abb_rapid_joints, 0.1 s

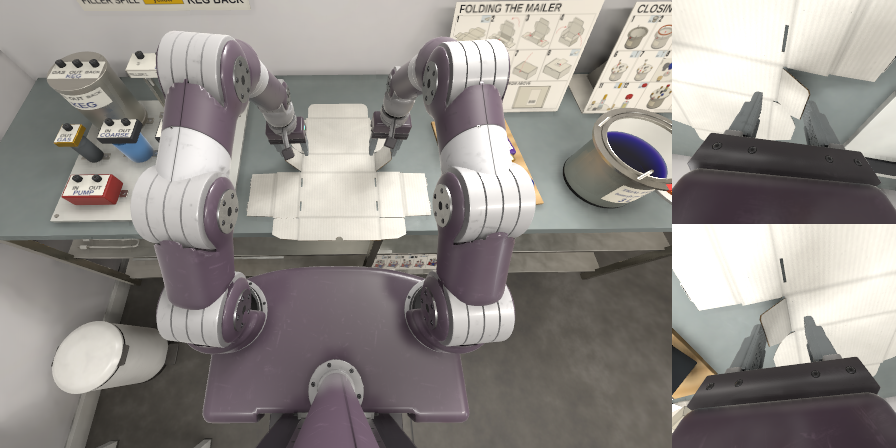R joints -5 43 18 77 5 42 1, 529 -136 75, 0 6 -100, 0 100 6, 55. L joints -7 38 18 87 6 28 2, 528 120 76, 15 -7 -99, 1 100 -7, 58. Torso joints 686. Base. Head 0 66. Camera -2 0 739, 41 0 -91, 0 -100 0
T_ROB_R: MoveAbsJ [-4.8,42.8,17.7,77.0,5.3,42.3,0.8], vmax, fine, tool0;
T_ROB_R: g_MoveTo 54.6;
T_ROB_L: MoveAbsJ [-7.1,38.2,18.4,86.9,6.0,27.5,1.9], vmax, fine, tool0;
T_ROB_L: g_MoveTo 58.0;
Set_torso [686.5];
Set_base [0.0,0.0,0.0];
Set_head [-0.1,66.0];

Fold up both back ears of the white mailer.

T_ROB_R: MoveAbsJ [-4.6,43.7,17.8,76.5,7.0,42.3,-0.7], vmax, fine, tool0;
T_ROB_R: g_MoveTo 53.2;
T_ROB_L: MoveAbsJ [-6.9,38.8,18.8,86.6,9.1,27.0,-0.7], vmax, fine, tool0;
T_ROB_L: g_MoveTo 56.5;
Set_torso [685.5];
Set_base [0.0,-0.1,0.0];
